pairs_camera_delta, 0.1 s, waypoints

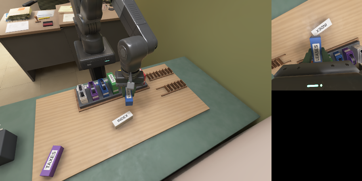R -34 15 566, -10 66 75, -99 3 -16, 31. Base. Camera 575, 4 -66 -75

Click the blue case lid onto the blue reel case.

position x=-59 y=-45 z=+9 rotation rx=+0.5 ry=-2.7 rz=-1.4 grip=-10 | base forward=+0 left=+0 turn_left=+0.0
